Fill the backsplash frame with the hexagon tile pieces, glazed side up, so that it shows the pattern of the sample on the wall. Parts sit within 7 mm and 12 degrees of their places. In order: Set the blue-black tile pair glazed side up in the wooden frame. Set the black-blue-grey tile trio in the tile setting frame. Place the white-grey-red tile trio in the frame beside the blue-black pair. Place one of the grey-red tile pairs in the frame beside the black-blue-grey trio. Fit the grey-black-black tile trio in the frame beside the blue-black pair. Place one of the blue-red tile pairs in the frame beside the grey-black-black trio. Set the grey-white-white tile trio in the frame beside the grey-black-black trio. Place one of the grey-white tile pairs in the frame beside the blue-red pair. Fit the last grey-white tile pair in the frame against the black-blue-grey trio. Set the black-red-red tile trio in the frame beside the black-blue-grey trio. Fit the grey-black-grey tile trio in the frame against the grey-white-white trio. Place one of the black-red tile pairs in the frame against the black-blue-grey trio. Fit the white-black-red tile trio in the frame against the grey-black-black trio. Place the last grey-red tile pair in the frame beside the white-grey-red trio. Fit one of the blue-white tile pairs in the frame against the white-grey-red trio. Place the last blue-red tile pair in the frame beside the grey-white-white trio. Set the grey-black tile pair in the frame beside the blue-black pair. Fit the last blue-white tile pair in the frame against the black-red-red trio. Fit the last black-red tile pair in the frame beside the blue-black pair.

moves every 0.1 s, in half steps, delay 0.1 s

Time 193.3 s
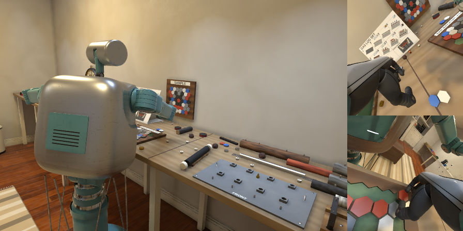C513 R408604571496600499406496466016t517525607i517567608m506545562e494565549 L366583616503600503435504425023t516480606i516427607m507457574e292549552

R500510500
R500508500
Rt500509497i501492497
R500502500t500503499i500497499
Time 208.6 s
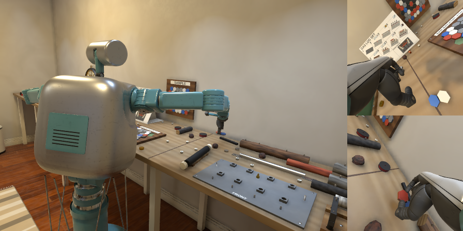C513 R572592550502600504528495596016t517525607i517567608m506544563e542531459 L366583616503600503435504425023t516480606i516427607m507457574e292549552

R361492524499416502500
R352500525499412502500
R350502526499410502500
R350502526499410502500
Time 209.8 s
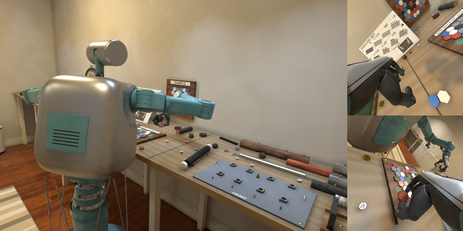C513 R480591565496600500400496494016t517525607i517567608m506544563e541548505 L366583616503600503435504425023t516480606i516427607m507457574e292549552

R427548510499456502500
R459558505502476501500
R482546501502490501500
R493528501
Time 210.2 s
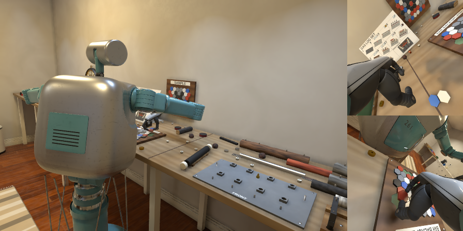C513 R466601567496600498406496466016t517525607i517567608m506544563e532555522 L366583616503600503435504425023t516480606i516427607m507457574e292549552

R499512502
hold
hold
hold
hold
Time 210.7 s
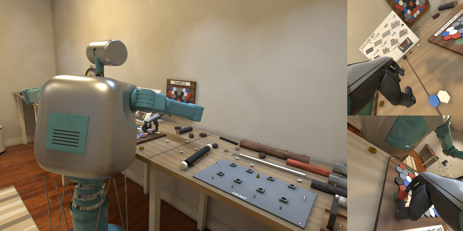C513 R466604567496600499406496466016t517525607i517567608m506544563e531557523 L366583616503600503435504425023t516480606i516427607m507457574e292549552

R501502498
R501506496
R501510496
R501510498
R500506500
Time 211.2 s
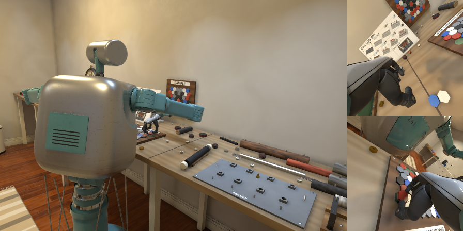C513 R466605566496600499406496466016t517525607i517567608m506544563e531557522 L366583616503600503435504425023t516480606i516427607m507457574e292549552

R500504500t500508497i501492497
Rt500503499i500497499
R500502500t500499500i500501500
Rt500498500 L502500505500496500500
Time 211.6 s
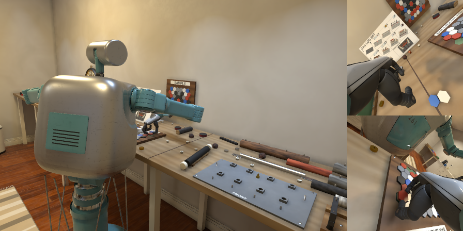C513 R466606566496600499406496466016t517525607i517567608m506544563e531558522 L366583616503600503435504425023t516480606i516427607m507457574e292549552

Rt500497500i500502500 L507500516500490500500
Rt499495500i499506500m500499504 L517500539500476500500
Rt499497500m500499507 L527500562500460500500
R500492500t499499499m500499507 L541500592500440500500
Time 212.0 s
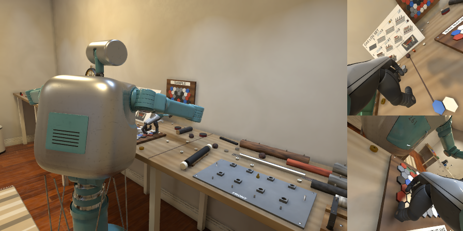C513 R466606566496600499406496466022t517520607i517572608m506543567e531558522 L369583624502600503448504414023t516480606i516427607m507457574e298551559

R502478501500502500500m500500506 L549500614500426500500
R505452504500506500500m500501504 L553506625500420500500
R511430511500514500500 L554516623502418501500
R522418522500532500500m500500502 L549538608504426501500e645498558
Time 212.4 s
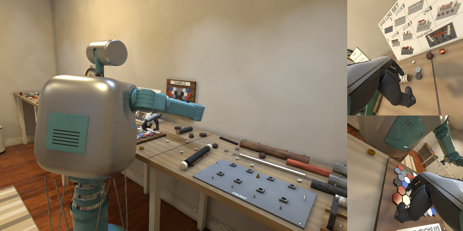C513 R467599567496600499405496469023t516521606i516573608m506544573e532556522 L378584645501600503494503400023t516480606i516427607m507457574e317554573

R533420535500550500500e524456477 L543560592504440501500e636498537
R546438546500568500500 L528572565504458501500
R554460554500580500500 L516574536502474501500
R557480557500584500500 L507558516502488501500
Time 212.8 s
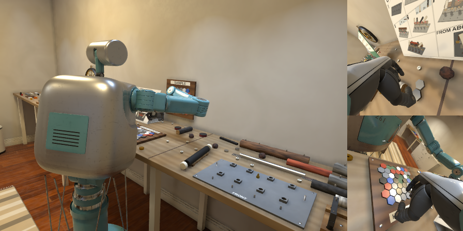C513 R475584575496600500401496509023t516521606i516573608m506543574e536548517 L386596662499600503533504406023t516480606i516427607m507457574e345554581

R557494557500584500500 L502534505
R550500548502572501500 L499514502
R539500537502556501500
R525500523500536500500e506488490
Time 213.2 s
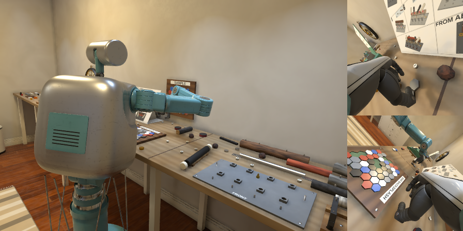C513 R486583586497600503421496561023t516521606i516573608m506543574e540546510 L386602664499600504536504407023t516480606i516427607m507457574e350557581

R513500512500520500500
R505500504
hold
hold
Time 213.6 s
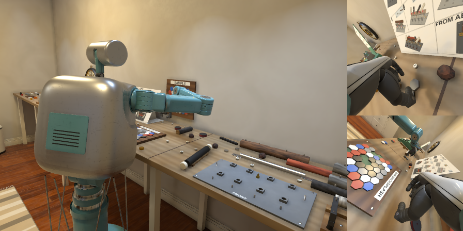C513 R488582589497600503430496571023t516521606i516573608m506543574e541544509 L386603664499600504536504407023t516480606i516427607m507457574e349557581

hold
L500512500
L500522500
L500530500
L500532500
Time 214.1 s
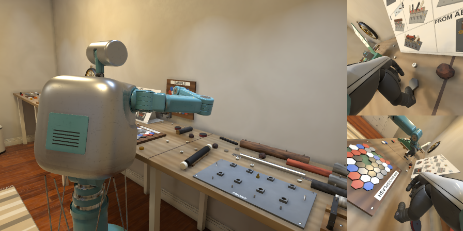C513 R488583589497600503429496571023t516521606i516573608m506543574e541544509 L386606664499600504536504407023t516480606i516427607m507457574e350559581

L500528500
L500522500t500497500i500503500
L500512500t501495500i501505500
L500506500
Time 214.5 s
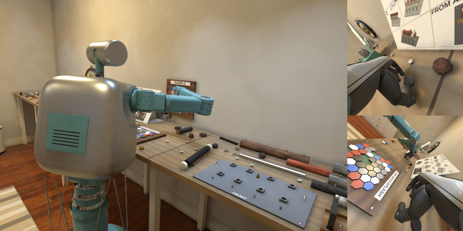C513 R488583589497600503429496571023t516521606i516573608m506543574e541544509 L386611664499600504536504407022t516479606i517427607m507457574e351561580

Li501505500
Lt500498500i500505500
Lt500501500i500501500
Lt500497498i501504498m500500498
Lt500494498i501506497m500500497
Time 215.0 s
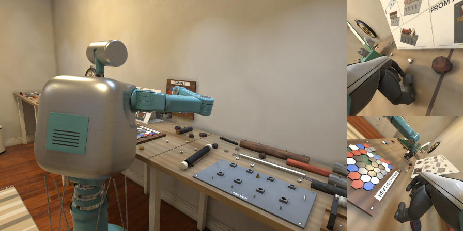C513 R488583589497600503429496571023t516521606i516573608m506543574e541544509 L386611664499600504536504407016t517476607i517433608m507457574e351561580

Lt500496498i501504498m500500497
Lt500493498i501508498m500500497
L500498500m500500497
L500496500t500492498i501509497m500500497
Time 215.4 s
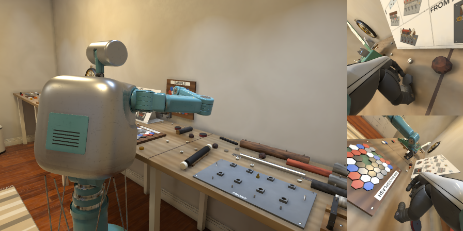C513 R488583589497600503429496571023t516521606i516573608m506543574e541544509 L386611664499600504536504407015t517475606i518432607m507457570e351561580

L500490500
L500476500t501491496i502510495m500500497
L503450499t501489495i502511495
L505430493500506500500e483468506
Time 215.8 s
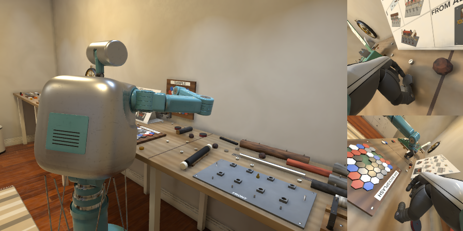C513 R488583589497600503429496571023t516521606i516573608m506543574e541544509 L386609664499600504536504407015t517475607i517433608m507457567e350560580

L509428478500522500500t501488495i502512495m500499498e458472503
L514438458500540500500
L525464432497564501500
L535484413497582501500
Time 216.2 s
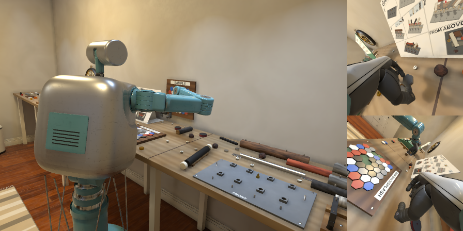C513 R488583589497600503429496571023t516521606i516573608m506543574e540544509 L388595659499600505521505402016t517475607i518433608m507456564e342556581

L540498400498594499500m500499499
L542500396499600497500e427506473
L542500394498602499500e442500477
L543502392498602499500e461500484
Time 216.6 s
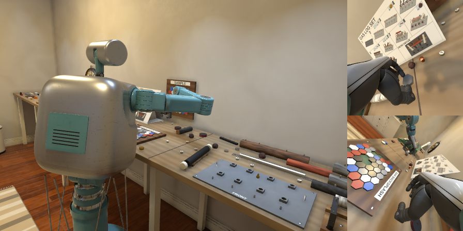C513 R488583589497600503429496571023t516521606i516573608m506543574e540544509 L396593639501600504457504410016t518475607i518433608m507455563e325558575

L545502393498602499500
L545500393498602499500
L545498393498602499500
L546500391498602499500
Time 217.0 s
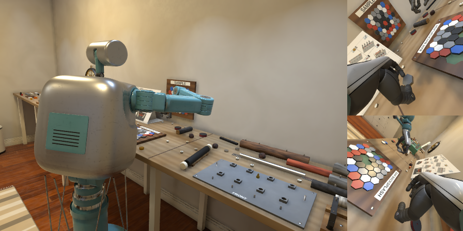C513 R488583589497600503429496571023t516521606i516573608m506543574e541544509 L405593616503600502408504462016t518475607i518433608m507455563e320558573

L545502393496602499500
L544502395496600499500
L541510404498590499500
L534522421498574499500
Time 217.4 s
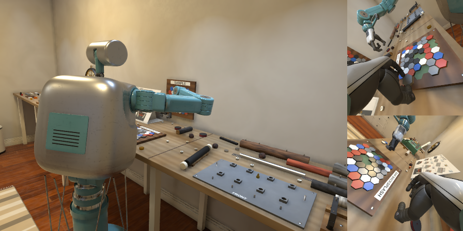C513 R488583589497600503429496571023t516521606i516573608m506543574e541544509 L415593594504600499406504534016t518475607i518433608m507455563e329561576

L522540446498550499500e542516504
L513550468498528499500
L506542485500512500500
L501528496500504500500
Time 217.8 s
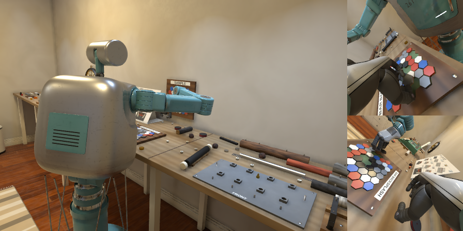C513 R488582589497600503429496571023t516521606i516573608m506543574e540544509 L420600581503600497427505568016t518475607i518433608m507455563e338565577

hold
hold
hold
hold
hold
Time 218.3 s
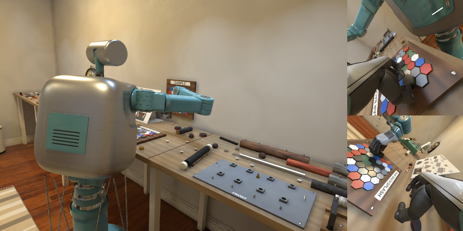C513 R488583589497600503429496571023t516521606i516573608m506543574e540544509 L420604581503600497428505569016t518475607i518433608m507455563e338566576

L503504499500498500500
L503508499500496500500
L500510500
L498510499
L500508500
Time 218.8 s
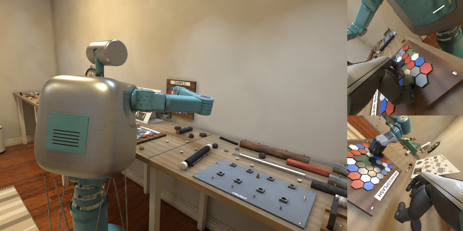C513 R488583589497600503429496571023t516521606i516573608m506543574e540544509 L420605581503600497427505568016t518475607i518433608m507455563e338567576

Lt500491496i501509496
L500502500t500497499i500503499
L500502500t500501500i500499500
Lt500502500
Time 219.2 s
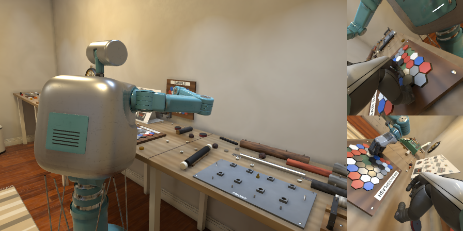C513 R488583589497600503429496571023t516521606i516573608m506543574e541544509 L420606581503600497427505568016t517475607i517433608m507455563e338568576

Lt500503500i500498500
Lt499504500i499494500m500501504
Lm500500506
Lm500500506
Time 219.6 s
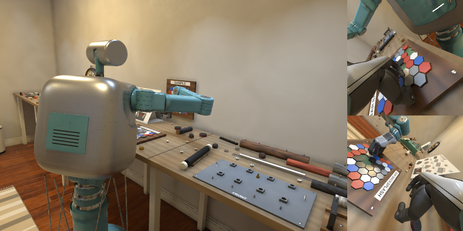C513 R488583589497600503429496571023t516521606i516573608m506543574e541544509 L420606581503600497427505568021t517478607i517430608m507455564e338568576

L500492500m500500506
L500480500m500501505
L492460503500492500500
L483446506500482500500m500501502
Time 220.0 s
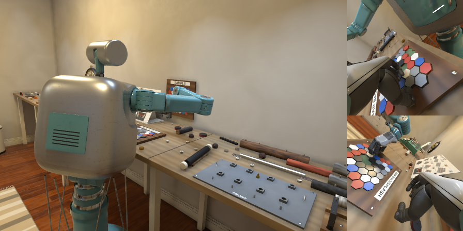C513 R488583589497600503429496571023t516521606i516573608m506543574e541544509 L420603581504600497426505568024t516480607i516427608m507456573e337566576

L462454515500462500500
L439472523500438500500
L416488533499416502500e377482453
L401496538498400499500e366474436
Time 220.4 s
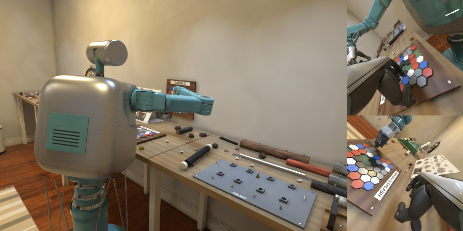C513 R488583589497600503429496571023t516521606i516573608m506543574e540544509 L412595584504600499411504545023t516480607i516427608m507457574e326563574

L394500539498392499500
L392500539500390500500
L394500539500392500500
R500500500 L395500537500394500500
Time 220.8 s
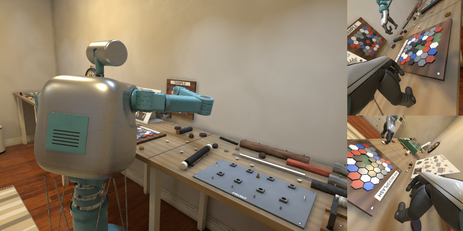C513 R488583589497600503429496571023t516521606i516573608m506543574e541544509 L388595593503600502408504461023t516480607i516427608m507457574e295555555

L404504535500402500500
L421508531500416500500
L446522522500442500500
L467534513500466500500
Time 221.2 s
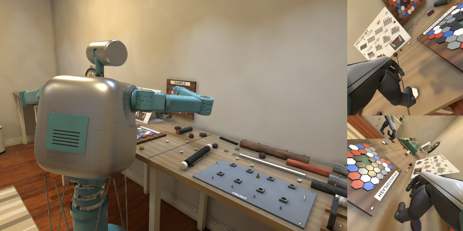C513 R488583589497600503429496571023t516521606i516573608m506543574e541544509 L370596599502600504446504416023t516480607i516427608m507457574e289552547

L485534505500484500500
L495524502
L500512500
hold
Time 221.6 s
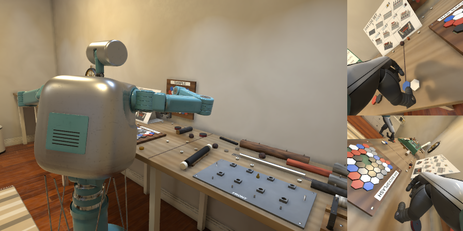C513 R488583589497600503429496571023t516521606i516573608m506543574e541544509 L366602601502600504461505408023t516480607i516427608m507457574e289554545

hold
hold
hold
L502512501
L500524500
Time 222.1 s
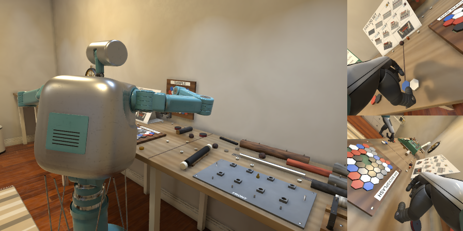C513 R488583589497600503429496571023t516521606i516573608m506543574e541544509 L366603601502600504461505408023t516480607i516427608m507457574e289554545

L500532500
L500532500
L500528500
L500520500t500497500i500503500
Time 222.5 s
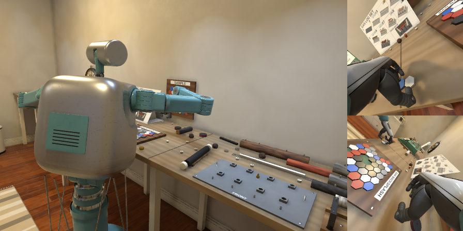C513 R488583589497600503429496571023t516521606i516573608m506543574e541544509 L366609601502600504461504408023t516480607i516427608m507457574e289556545

L500512500t501494500i501505500
L500506500i501505500
Li501505500
Lt500501500i501505500
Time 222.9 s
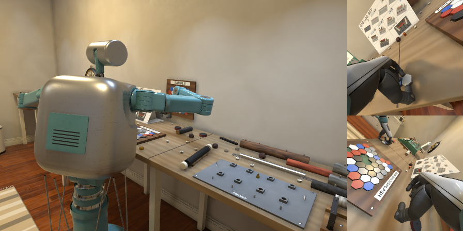C513 R488583589497600503429496571023t516521606i516573608m506543574e541544509 L366611601502600504461504408016t517475607i517431608m507457574e289557545

Lt499500498i500504498m500500499
L500502500t500495497i501506496m500500497
Lt501490496i501508495
Lm500500497
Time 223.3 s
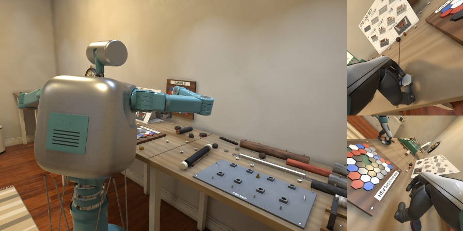C513 R488583589497600503429496571023t516521606i516573608m506543574e541544509 L366611601502600504461504408016t517476606i517433607m507457572e289557545

L500500500t501489496i502511496m500500497
L500498500m500500497
L500496500m500500497
L500488500
